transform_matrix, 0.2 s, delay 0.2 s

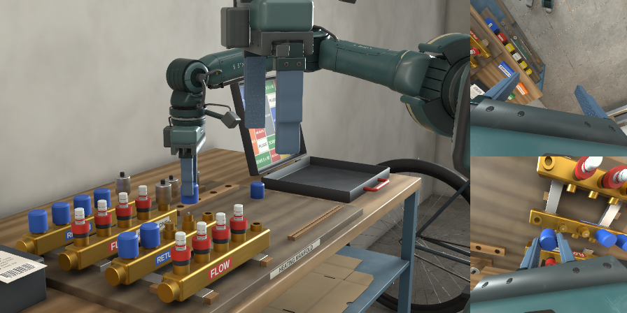R 508 -341 141, 0 0 -100, 30 95 0, 33. L 504 230 362, 0 0 -100, 0 100 0, 110. Base. Camera 660 817 480, -20 -95 -24, -98 20 0
right matrix: -0.954 0.301 0.002 0.508 0.301 0.954 -0.002 -0.341 -0.002 -0.001 -1.000 0.141; gripper: 0.033
left matrix: -1.000 -0.002 0.001 0.504 -0.002 1.000 0.000 0.230 -0.001 0.000 -1.000 0.362; gripper: 0.110
base: 0.000 0.000 0.000

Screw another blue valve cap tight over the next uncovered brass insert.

right matrix: -0.969 -0.247 -0.002 0.550 -0.247 0.969 -0.004 -0.273 0.002 -0.003 -1.000 0.152; gripper: 0.025
